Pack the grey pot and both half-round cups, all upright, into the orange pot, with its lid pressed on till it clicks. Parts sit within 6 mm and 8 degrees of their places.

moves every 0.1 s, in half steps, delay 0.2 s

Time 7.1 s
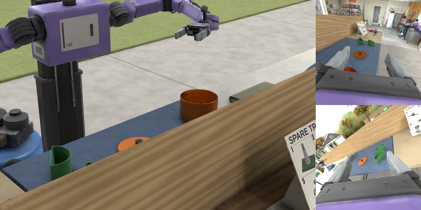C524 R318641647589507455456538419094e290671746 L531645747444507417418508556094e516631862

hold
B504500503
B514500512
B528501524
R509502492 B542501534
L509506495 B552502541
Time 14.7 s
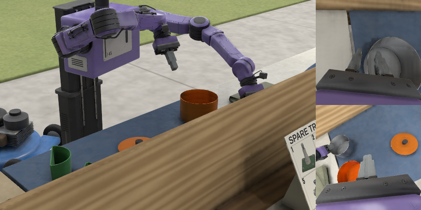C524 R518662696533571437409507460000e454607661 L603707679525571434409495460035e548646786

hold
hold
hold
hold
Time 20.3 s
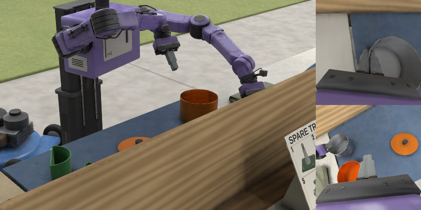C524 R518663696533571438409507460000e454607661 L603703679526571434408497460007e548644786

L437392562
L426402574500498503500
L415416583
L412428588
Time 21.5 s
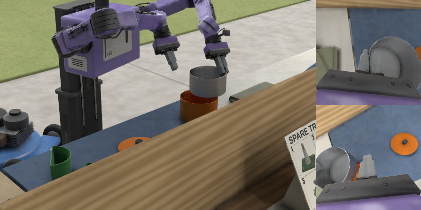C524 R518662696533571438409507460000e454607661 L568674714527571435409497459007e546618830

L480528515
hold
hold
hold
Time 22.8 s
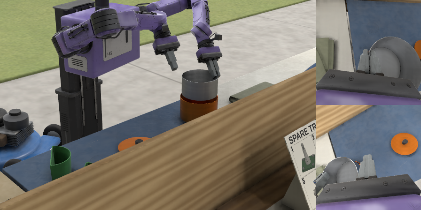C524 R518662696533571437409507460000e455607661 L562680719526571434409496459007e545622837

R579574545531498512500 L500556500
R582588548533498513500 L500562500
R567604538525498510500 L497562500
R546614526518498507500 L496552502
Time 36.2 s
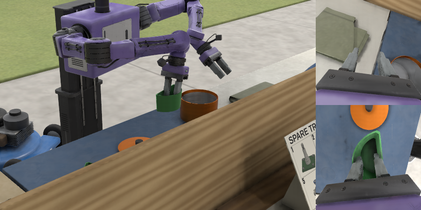C524 R515687681485597479416499555032e451629649 L576686742563564456442500418052e541629848

R617496594500524497500
R611500589501522496500
R601504581501520496500
R578510563503516497500
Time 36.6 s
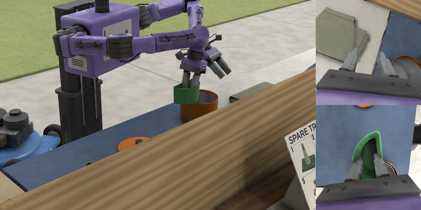C524 R531686693483597481423499564032e469629666 L576686742563564456442500418052e541629848

R556512542501512498500
R532510523
hold
R507502501500500497500
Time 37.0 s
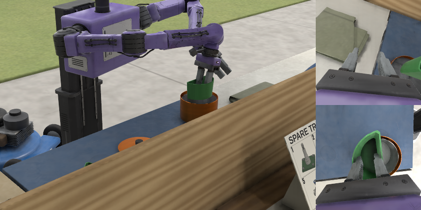C524 R547687707481597483431499572032e479632685 L576686742563564456442500418052e541629848

hold
R501500498
hold
hold
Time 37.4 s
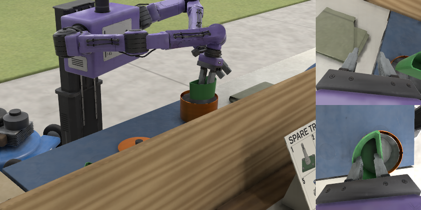C524 R549687708482597483432500573032e480633688 L576686742563564456442500418052e541629848

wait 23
R500508500
R499520502
R499532502
R500542500
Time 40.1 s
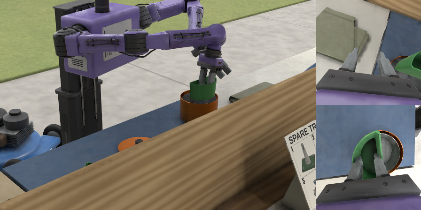C524 R549688708482597483432500573032e480633688 L576686742563564456442500418052e541629848

R500550500
R500558500
R500564500
R500572500
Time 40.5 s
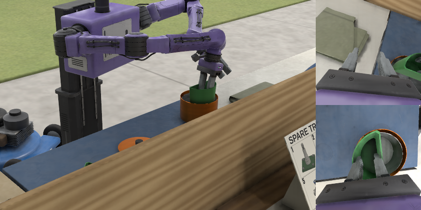C524 R549694708482597483432500573032e480636688 L576686742563564456442500418052e541629848

R501574498
R501570498
R500558500
R500542500
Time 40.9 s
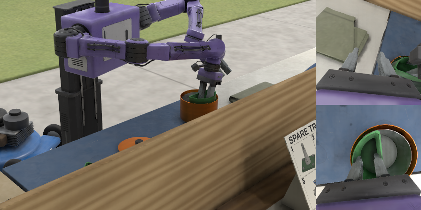C524 R549704708482597483432500573032e480642689 L576686742563564456442500418052e541629848

R497526500
R498512499
hold
hold
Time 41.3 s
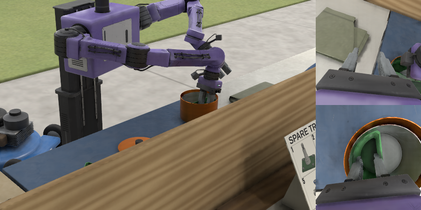C524 R549712708482597483432500573032e480647690 L576686742563564456442500418052e541629848

hold
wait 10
R500500500500498500490
R500496500500498500490
R500484500500500500496
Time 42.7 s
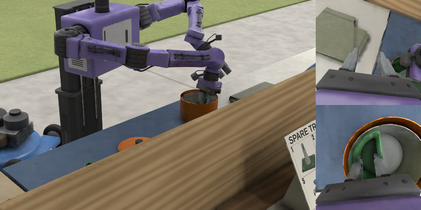C524 R549713708482597483432500573029e480647690 L576686742563564456442500418052e541629848

R500468500
R500436500
R495410496
R477406471499494502500
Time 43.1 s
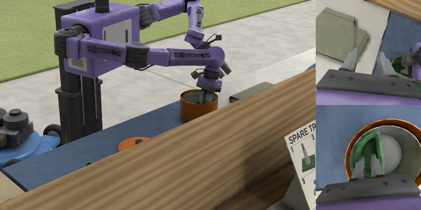C524 R549710708482597483431500573017e480646689 L576686742563564456442500418052e541629848

R454420442495490503500
R429446412492486507500
R414466393491484511500
R405482382491482511500
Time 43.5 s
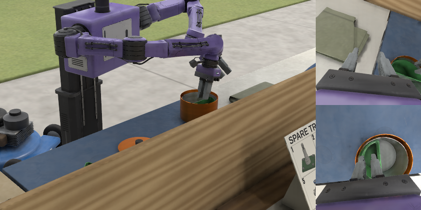C524 R545696703482597481429501571017e478638683 L576686742563564456442500419052e541629848

R403488378491482511504
R400494379490482510500
R401496377488482511500
R401498377488480511500
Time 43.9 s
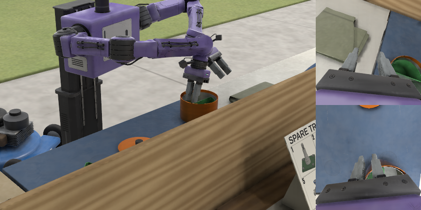C524 R532693685480595475423501564021e468632666 L576686742563564456442500419052e541629848

R401498377488480511500
R401498377490482510500
R401500377488482508500
R401502377488482508500e394490446
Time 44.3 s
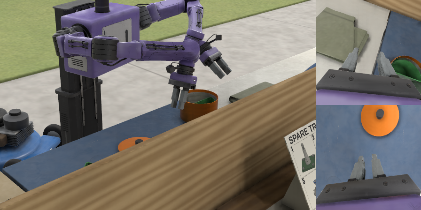C524 R517692666479592467417501555021e455628652 L576686742563564456442500419052e541629848

R401502377488482508500
R401502377488482508500
R401502377488480508500
R403504378487480507500
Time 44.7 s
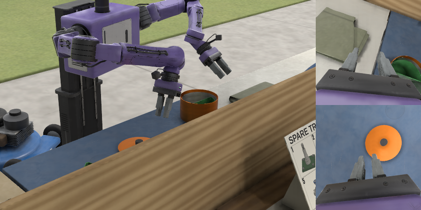C524 R502692647479589460412501547021e438626643 L575686742563564456442500419052e541629848

R403506378487480507500
R404506377487482507500
R404506377488482506500
R406506378486482504500
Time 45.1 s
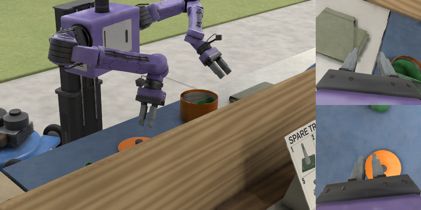C524 R487693628481585452407501537021e420625638 L575686742563564456442500419052e541629848

R404506380486482504500
R404508380486480504500
R404510380486480504500
R406512378486480504500
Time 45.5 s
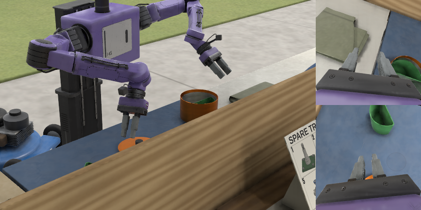C524 R473694609484582445404501528021e402628637 L575686742563564456442500419052e541629848

R406514378485482503500
R409516383485482503500
R416518394486484504500
R434520416488486503500
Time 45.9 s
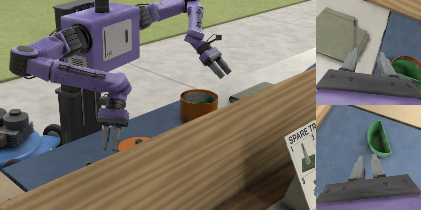C524 R458695590489578438402501518021e385635640 L575686742563564456442500419052e541629848

R454520442
R473514466494494501500
R487508484
hold
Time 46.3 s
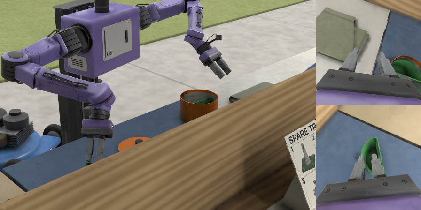C524 R449698578493574433401500511021e376641644 L575686742563564456442500419052e541629848

hold
hold
hold
R498510496
R499520492
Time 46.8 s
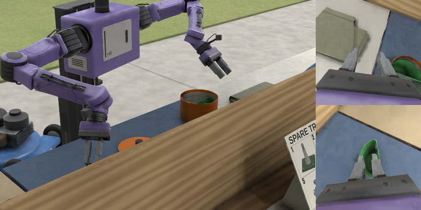C524 R448699576493573432400500510021e375642645 L575686742563564456442500418052e541629848

R497536488
R500546484
R497546485
R497540488500500500513
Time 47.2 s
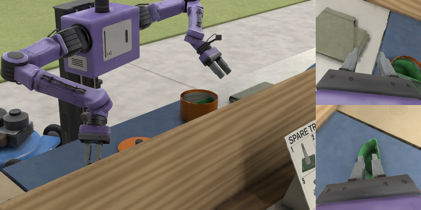C524 R447702575493573432401500510021e376642645 L575686742563564456442500419052e541629848

R499524492
R499514494500500500512
hold
R498504496
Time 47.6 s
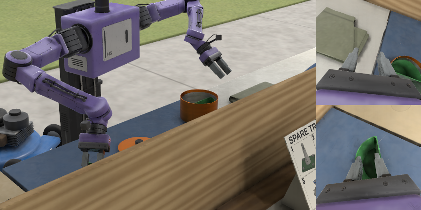C524 R447708573493573432401500510040e378641643 L575686742563564456442500418052e541629848

hold
hold
hold
R500492497
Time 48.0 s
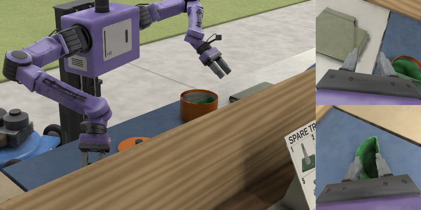C524 R447708573494573432400501510040e379641643 L575686742563564456442500418052e541629848

R503480503499496502500
R520468523499486502500
R537460550499472502500
R554460577500460500500
R566462594500454500500
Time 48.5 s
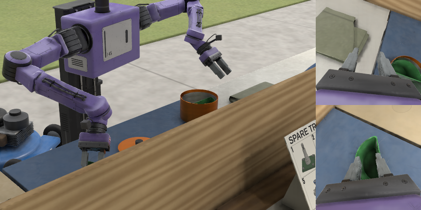C524 R448706573495573432400500508040e377641644 L576686742563564456442500418052e541629848

R572466602500450500500
R576470607500448500500
R577472608500448500500
R578472611500448500500
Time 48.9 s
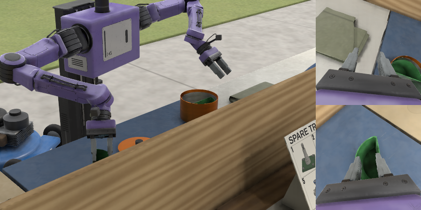C524 R455701584508573432401500489040e372644647 L575686742563564456442500418052e541629848

R576474613500448500500
R576476613500448500500
R576476613500446500500
R575476614501446498500
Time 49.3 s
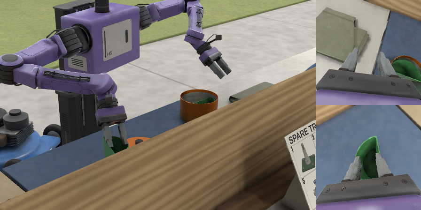C524 R469696603528573438409499459040e371645648 L575686742563564456442500418052e541629848

R575476614501446498500
R574478616501448498500
R575480617500448500500
R574480618500448500500
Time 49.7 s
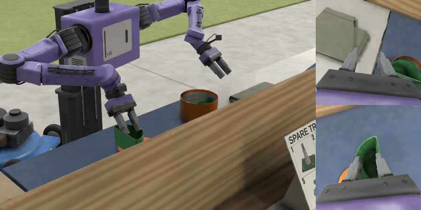C524 R480693620544573448424500435040e372644647 L575686742563564456442500418052e541629848

R574480618500446500500
R573480617500446500500e556464475
R573480617501446498500
R571482619503446500500
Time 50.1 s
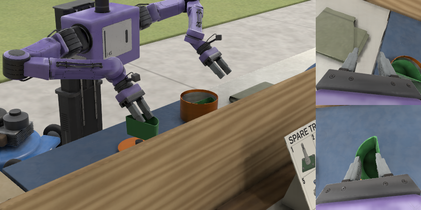C524 R492689639557573462445499417040e379639643 L576686742563564456442500418052e541629848

R573482620503446500500
R571482619500448500500
R571482619500448500500
R570482620501448498500
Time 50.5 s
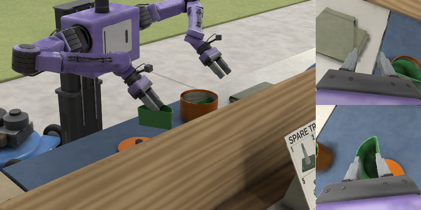C524 R503686657565573480471500404040e389632639 L575686742563564456442500418052e541629848

R570484620501446498500
R569484619501446498500
R569484619500446500500
R567484621500448500500
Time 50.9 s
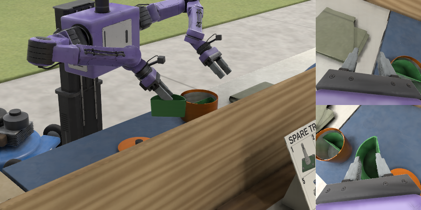C524 R514684675568573498498499400040e404625638 L576686742563564456442500418052e541629848

R567484621501448498500e604480517
R566488619503448500500e606490521
R566488619503446500500
R564490618503448500500
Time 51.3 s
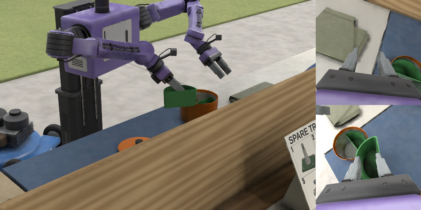C524 R524682693566574517526499403040e420619640 L576686742563564456442500418052e541629848

R562492614501450498500
R557496605501454498500
R545502582501462498500
R532506556501474498500
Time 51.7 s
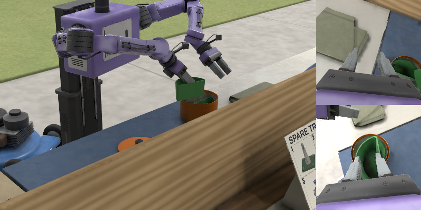C524 R534681711558574535552500414040e436619644 L576686742563564456442500418052e541629848

R518506532501484498500
hold
hold
hold
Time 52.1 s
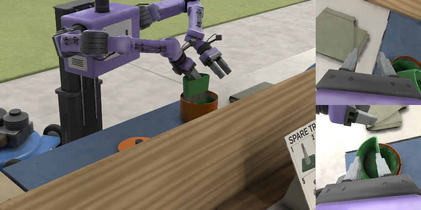C524 R540681722551574544566500425040e446622648 L576686742563564456442500418052e541629848

hold
hold
R500510500
R500520503502502501500
R500534503
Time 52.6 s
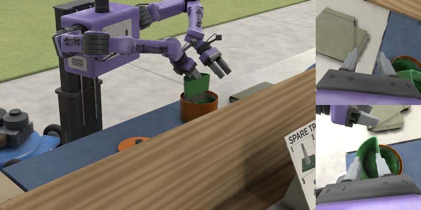C524 R540681723551573545567500426040e447622648 L576686742563564456442500418052e541629848

R500542503
R499550502
R500556500
R500566497
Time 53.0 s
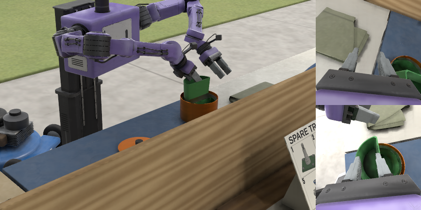C524 R540685723551573545566501425040e448624648 L576686742563564456442500418052e541629848

R500572497
R500574497
R500572497
R498558499
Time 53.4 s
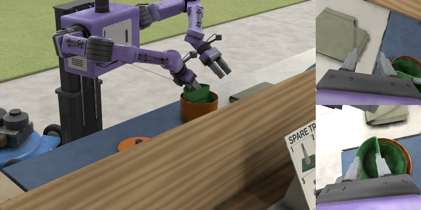C524 R540695723551573545566501425040e450628649 L576686742563564456442500418052e541629848

R498544499
R500526500
hold
hold
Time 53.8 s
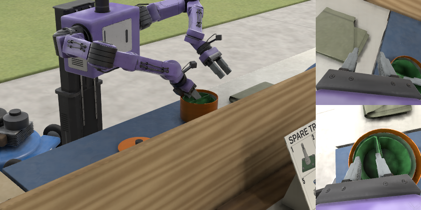C524 R540705723551573546566501425040e452633649 L576686742563564456442500418052e541629848

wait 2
R497500500500500500490
R498496499500500500490
R498486499500500500490
R498468499 L498498499
R498438496 L492492494500504500500
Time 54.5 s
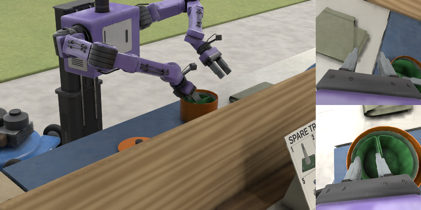C524 R540707723551573546566501425040e452634649 L576686742563564456442500418052e541629848

R493416487498504499500 L483486483500508500500
R476420453500510497495 L460486460500514500500
R458438415501518498500 L438488437500520500500
R445458384501524498500 L415496414500526500500
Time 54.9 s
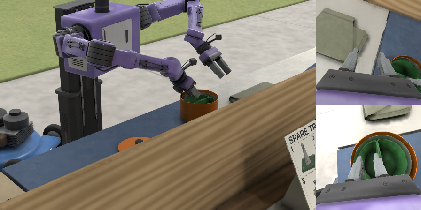C524 R540701722551573545566501425030e450630648 L575686742562564455441500419052e541629847

R439472369501526498540 L401502400500532500500
R434482365501528498540 L396508393500534500500
R434486365500528497540 L393514394500536500500
R434490365500528497529 L393518394499536502500
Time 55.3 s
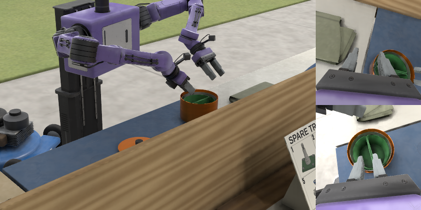C524 R533691707557572539557500418039e435626642 L564684730556564448431500427052e545625838

R434492362498528499500 L390520394499536502500
R432494361500528500500 L389520393499536502500
R432494361500526500500 L389522393500536500500
R432494361501526498500 L390524394500536500500
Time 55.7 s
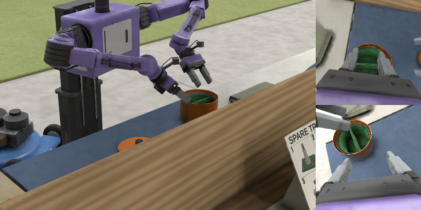C524 R523689686563571530544499410094e414627637 L548687713545564438419500441052e549622821

R432496361500528497500 L390526394500536500500
R432496361498528499500 L390526397499536502500
R432498361498528499500 L389526396499536502500
R431498360498528499500 L390528397499536502500
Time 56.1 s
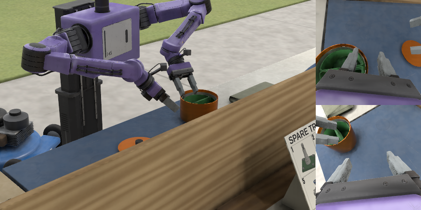C524 R513687664568570521531499405094e394632638 L531690697533565431409501458052e550623802

R432498361498528499500 L390530397499536502500
R433498367498528499500 L390532397499536502500
R438500379500524500500 L392532398500536500500
R450500403500520500500 L394534399500536500500
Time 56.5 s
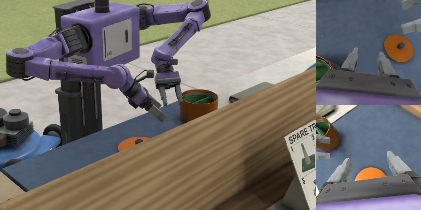C524 R502687643571570510516498401094e380638642 L514695680519565426403500476052e547627785

R465500428500514500500 L395536401500534500500
R480500458 L400538407499534502500
L411540416497530500500
L430536437497524500500
